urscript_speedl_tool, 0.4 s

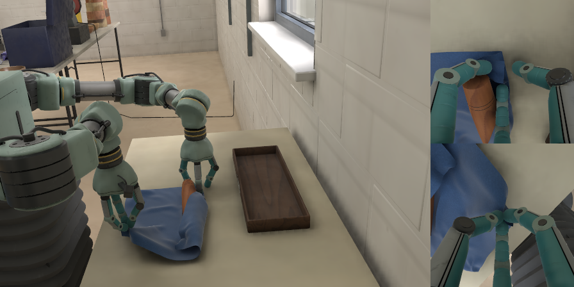R -230 519 825, 10 99 1, -99 10 -3, 0, tips 0 -6 146, 9 5 146, -5 3 147. L -80 579 1095, 0 100 0, 85 0 52, 32, tips 0 23 146, 21 -12 146, -22 -12 146. Base. Camera 596, -2 38 92, 100 6 0

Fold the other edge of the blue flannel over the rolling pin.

speedl(in_tool([0.000, 0.000, 0.000, 0.00, 0.00, 0.00]), a=5) # right
rq_move(212) # right
set_thumb([0.000, 0.000, 0.000]) # right
set_index([0.000, 0.000, 0.000]) # right
set_middle([0.000, 0.000, 0.000]) # right
speedl(in_tool([0.012, 0.002, -0.002, 0.00, 0.00, 0.00]), a=5) # left
rq_move(221) # left
set_thumb([0.000, -0.013, 0.000]) # left
set_index([-0.010, 0.005, 0.000]) # left
set_middle([0.011, 0.005, 0.000]) # left
set_base([0.000, 0.000, 0.000])
